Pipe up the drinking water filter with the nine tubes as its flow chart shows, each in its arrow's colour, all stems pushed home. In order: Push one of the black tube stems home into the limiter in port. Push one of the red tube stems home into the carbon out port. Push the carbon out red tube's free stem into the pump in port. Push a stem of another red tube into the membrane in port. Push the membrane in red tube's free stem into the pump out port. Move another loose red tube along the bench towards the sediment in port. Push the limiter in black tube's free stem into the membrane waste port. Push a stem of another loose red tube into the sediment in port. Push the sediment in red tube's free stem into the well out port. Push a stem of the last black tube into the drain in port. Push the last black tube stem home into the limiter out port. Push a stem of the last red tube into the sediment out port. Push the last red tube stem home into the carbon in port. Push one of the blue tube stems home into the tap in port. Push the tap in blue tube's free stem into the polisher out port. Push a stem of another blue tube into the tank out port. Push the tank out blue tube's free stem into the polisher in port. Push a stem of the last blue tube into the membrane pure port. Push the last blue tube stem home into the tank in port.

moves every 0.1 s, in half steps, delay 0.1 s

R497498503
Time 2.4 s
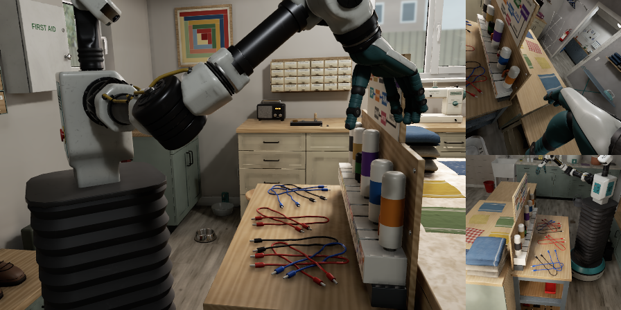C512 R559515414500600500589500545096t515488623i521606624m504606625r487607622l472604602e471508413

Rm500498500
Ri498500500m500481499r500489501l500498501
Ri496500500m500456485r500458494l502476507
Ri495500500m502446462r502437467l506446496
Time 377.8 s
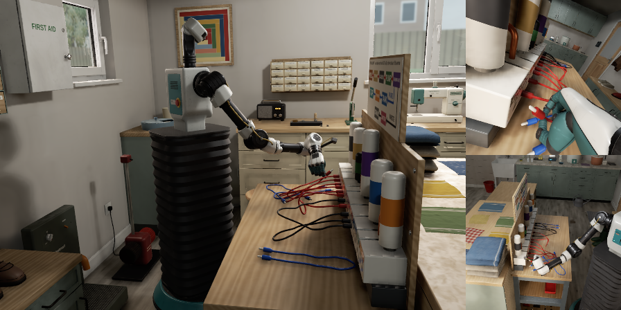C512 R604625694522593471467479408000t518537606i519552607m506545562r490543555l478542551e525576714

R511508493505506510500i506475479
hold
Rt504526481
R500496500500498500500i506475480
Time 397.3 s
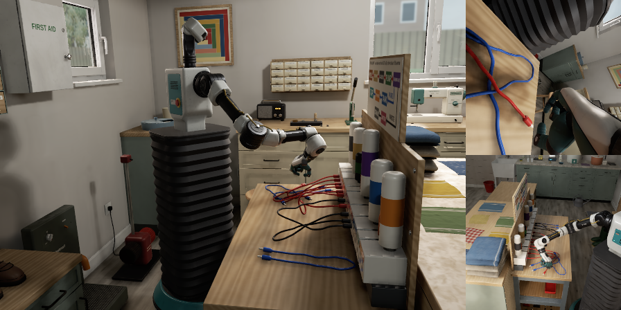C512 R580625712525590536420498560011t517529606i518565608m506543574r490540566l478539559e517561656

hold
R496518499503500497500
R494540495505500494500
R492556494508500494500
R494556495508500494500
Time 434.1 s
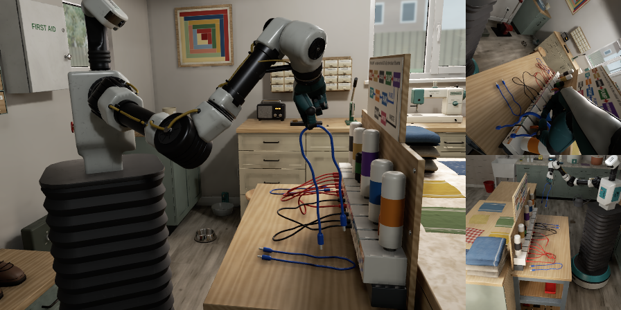C512 R544528475526597500502500600000t517537606i519551608m507545563r490543556l478541551e471528454

hold
R499514504499502502500
R502534504499502504500
R505560507499504507500
R508578506502506510500
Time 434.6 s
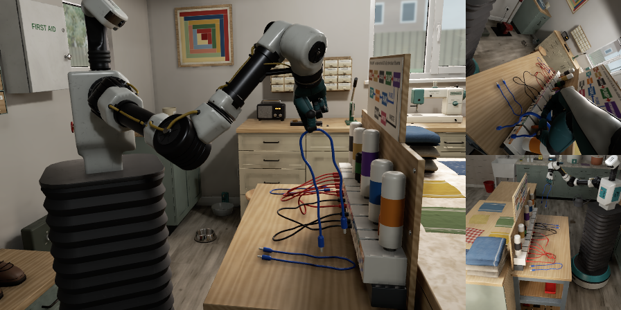C512 R544531476525597499502501600000t517537606i519551608m507545563r490543556l478541551e470529454

R507594511501506511500
R504602514501506511500
R499604523500504513500
R491600532501504514500
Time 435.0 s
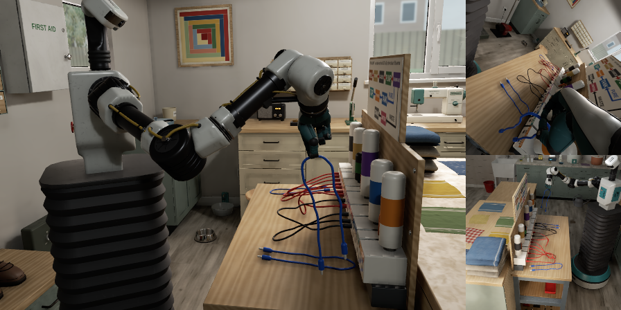C512 R545549477518598499506500600000t517537606i519551608m507545563r490543556l478541551e467535454

R477592546501500514500
R460580556501496511500
R447570562501494511500
R438562563501492508500
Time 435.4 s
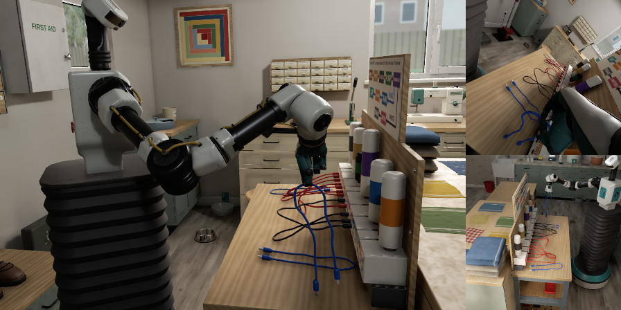C512 R542567484509600499507500600000t517537606i519551608m507545563r490543556l478541551e464543455

R431558562501490508500
R427556561500488506500
R427558558500486506500
R428560557500488506500
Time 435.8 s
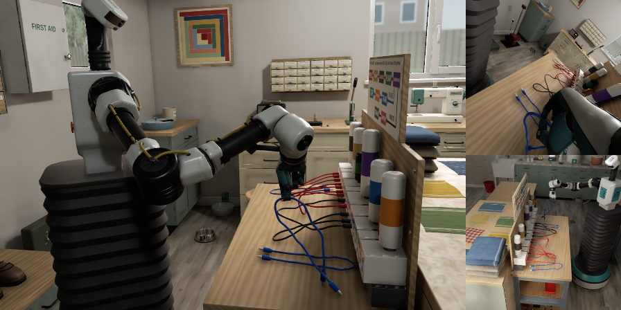C512 R529580496503600500500500600000t517537606i519551608m507545563r490543556l478541551e456546451

R429566555500488506500
R430570551500490503500
R433574548502490501500
R434574544500490500500
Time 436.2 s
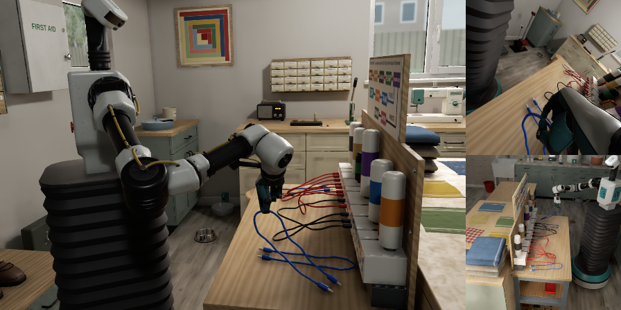C512 R516593506500600500492500600000t517537606i519551608m507545563r490543556l478541551e448551450

R438580542500490500500
R445584537500492500500
R450592534500492500500
R456594530500490500500
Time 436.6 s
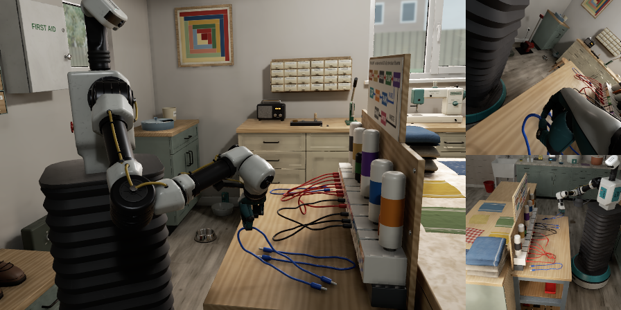C512 R504608514500600500486500599000t517537606i519551608m507545563r490543556l478541551e439563455

R460594529500490500500
R465590525500492500500
R469582521500492500500
R477570517498494499500
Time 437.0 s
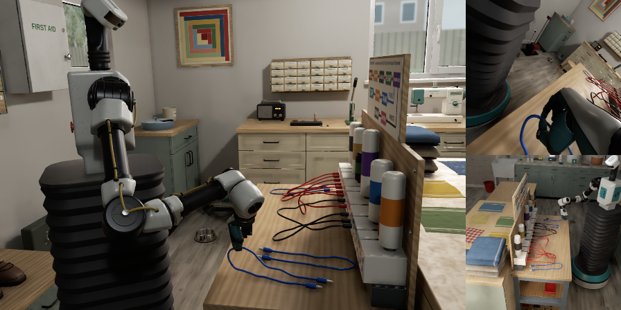C512 R496626519500600501481500598000t517537606i519551608m507545563r490543556l478541551e430577468

R483554514498494499500
R487540512
R492522506
hold
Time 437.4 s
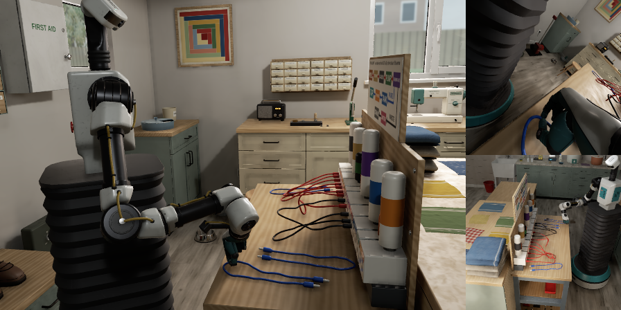C512 R492638522500600500477500597000t517537606i519551608m507545563r490543556l478541551e425583477

hold
hold
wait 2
R502498501
R503498503
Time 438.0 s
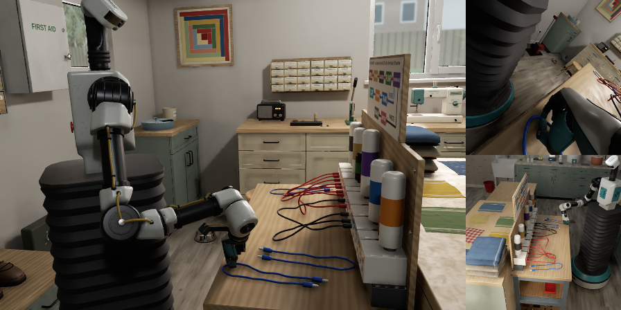C512 R492639522501600500477500597000t517537606i519551608m507545563r490543556l478541551e425584478

hold
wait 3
Rt503517489i504485487m500500502r500499502l500499501
Rt500499499i499508498m500499506r500498506l501498506
Rt499482502i497526501m500499509r500497506l501498505
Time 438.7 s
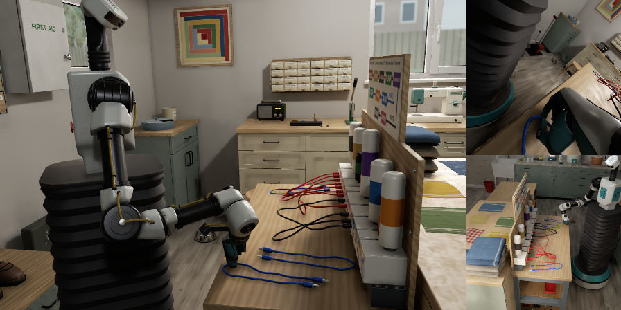C512 R492639522501600500477500597000t517537607i519551608m507545563r490542556l478541551e425584478

Rt497478503i496528501r500499507l500499503
Rt498482502m499500505l500500502
Rt498492500i499506500r500501503
Rt499496499r500500502l500500502
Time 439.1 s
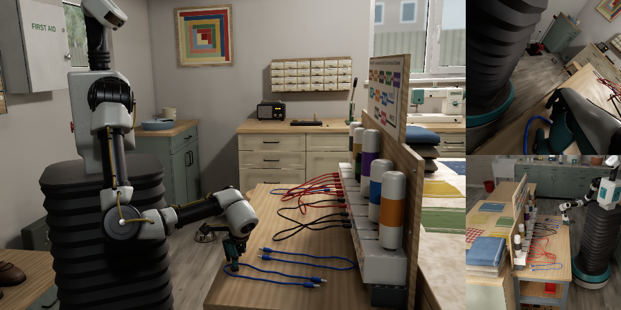C512 R492639522501600500477500597029t515517609i516579608m506544573r490540564l478539556e425584478

Ri500499500m500500501r500500501l500500502
R500498500t501500499
hold
R503498500t501501500
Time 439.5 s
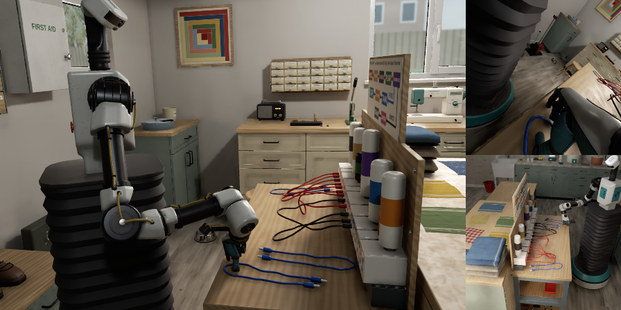C512 R492639522501600500477500597032t515514608i516579608m506544574r490540566l478539559e425584478

hold
R506498500
R506498500
R507496498
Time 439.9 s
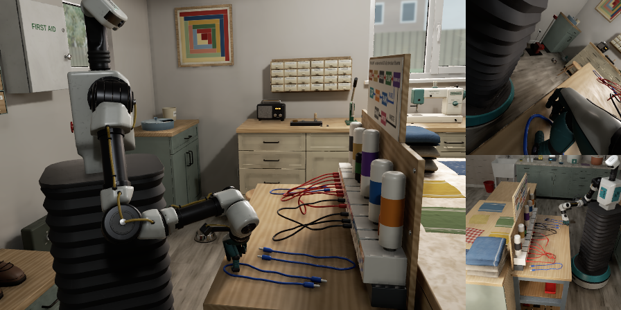C512 R493640521501600500477500597031t516515608i516579608m506544574r490540566l478539559e426584478

R506498500
R506498500
R504496498
R503484500
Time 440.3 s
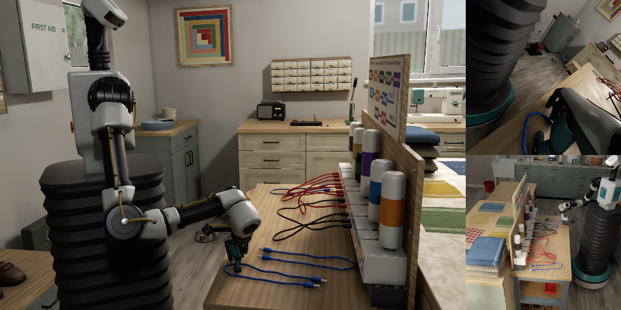C512 R494640521501600500477500597031t516515608i516579608m506544574r490540566l478539559e427584478

R502472501
R500458503
R499450502
R499448502
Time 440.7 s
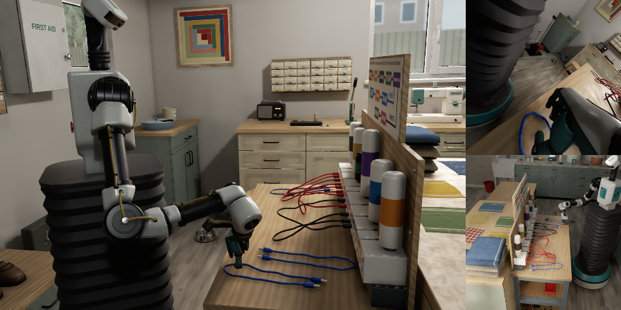C512 R495635521501600500477500597031t516515608i516579608m506544574r490540566l478539559e428582475

R500454500
R500470503
R500486503
hold
